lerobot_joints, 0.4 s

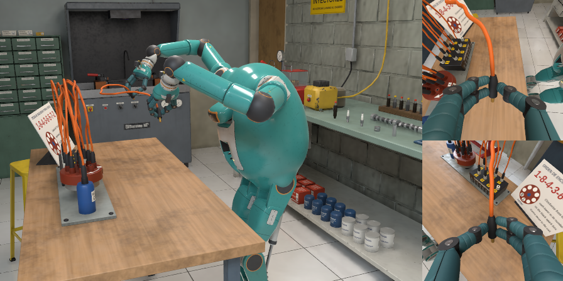R joints 48 118 -32 115 126 -46 59, 454 -365 307, 55 35 -76, 69 -70 18, 10, tips 0 -15 144, 12 12 146, -12 12 146. L joints 69 75 -31 104 120 -77 47, 455 171 308, 9 -68 -72, -100 -3 -9, 10, tips 0 15 145, 12 -13 146, -12 -12 146. Torso joints 473. Base. Camera 816 1705 595, -33 -91 -25, -94 35 -1
{"right_j1.pos": 48.3, "right_j2.pos": 118.4, "right_j3.pos": -32.2, "right_j4.pos": 115.2, "right_j5.pos": 125.8, "right_j6.pos": -45.8, "right_j7.pos": 59.1, "right_grip.pos": 8, "right_thumb_x.pos": 0.0, "right_thumb_y.pos": -14.9, "right_thumb_z.pos": 144.2, "right_index_x.pos": 11.5, "right_index_y.pos": 12.5, "right_index_z.pos": 146.0, "right_middle_x.pos": -11.5, "right_middle_y.pos": 12.1, "right_middle_z.pos": 145.8, "left_j1.pos": 69.2, "left_j2.pos": 74.9, "left_j3.pos": -30.9, "left_j4.pos": 104.4, "left_j5.pos": 120.0, "left_j6.pos": -77.1, "left_j7.pos": 47.0, "left_grip.pos": 8, "left_thumb_x.pos": 0.0, "left_thumb_y.pos": 14.7, "left_thumb_z.pos": 144.8, "left_index_x.pos": 11.5, "left_index_y.pos": -12.7, "left_index_z.pos": 146.5, "left_middle_x.pos": -11.5, "left_middle_y.pos": -12.0, "left_middle_z.pos": 146.0, "t1.pos": 472.5, "forward.pos": 0.0, "left.pos": 0.0, "turn_left.pos": 0.0}

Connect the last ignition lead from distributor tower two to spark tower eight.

{"right_j1.pos": 56.2, "right_j2.pos": 95.0, "right_j3.pos": -25.3, "right_j4.pos": 120.7, "right_j5.pos": 87.7, "right_j6.pos": -54.8, "right_j7.pos": 105.0, "right_grip.pos": 0, "right_thumb_x.pos": 0.0, "right_thumb_y.pos": 2.1, "right_thumb_z.pos": 136.3, "right_index_x.pos": 11.5, "right_index_y.pos": -1.9, "right_index_z.pos": 139.8, "right_middle_x.pos": -11.5, "right_middle_y.pos": -1.2, "right_middle_z.pos": 140.5, "left_j1.pos": 68.7, "left_j2.pos": 71.9, "left_j3.pos": -32.0, "left_j4.pos": 102.4, "left_j5.pos": 114.7, "left_j6.pos": -63.9, "left_j7.pos": 57.2, "left_grip.pos": 0, "left_thumb_x.pos": 0.0, "left_thumb_y.pos": -3.8, "left_thumb_z.pos": 136.4, "left_index_x.pos": 11.5, "left_index_y.pos": 4.1, "left_index_z.pos": 139.3, "left_middle_x.pos": -11.5, "left_middle_y.pos": 3.6, "left_middle_z.pos": 139.1, "t1.pos": 472.2, "forward.pos": 0.0, "left.pos": 0.1, "turn_left.pos": 0.0}
